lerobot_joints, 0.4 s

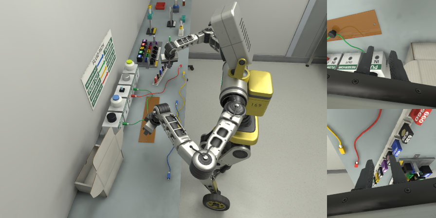R joints 87 57 -87 105 65 -100 112, 473 -336 123, 18 -38 -91, 91 41 1, 32. L joints 96 74 -90 124 81 -73 34, 434 272 159, 40 -13 -91, 29 96 0, 32. Torso joints 413. Base. Camera 168 928 1047, 18 -66 -72, -97 -24 -3
{"right_j1.pos": 87.0, "right_j2.pos": 56.7, "right_j3.pos": -87.0, "right_j4.pos": 105.4, "right_j5.pos": 65.3, "right_j6.pos": -100.4, "right_j7.pos": 112.0, "right_grip.pos": 29, "left_j1.pos": 96.1, "left_j2.pos": 74.5, "left_j3.pos": -90.3, "left_j4.pos": 123.9, "left_j5.pos": 80.8, "left_j6.pos": -72.7, "left_j7.pos": 34.4, "left_grip.pos": 29, "t1.pos": 413.1, "forward.pos": 0.0, "left.pos": 0.0, "turn_left.pos": 0.0}

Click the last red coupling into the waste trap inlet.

{"right_j1.pos": 84.4, "right_j2.pos": 65.3, "right_j3.pos": -85.5, "right_j4.pos": 103.4, "right_j5.pos": 65.9, "right_j6.pos": -102.3, "right_j7.pos": 119.1, "right_grip.pos": 29, "left_j1.pos": 96.1, "left_j2.pos": 74.5, "left_j3.pos": -90.3, "left_j4.pos": 123.9, "left_j5.pos": 80.8, "left_j6.pos": -72.7, "left_j7.pos": 34.4, "left_grip.pos": 29, "t1.pos": 413.2, "forward.pos": 0.2, "left.pos": 0.0, "turn_left.pos": 0.0}
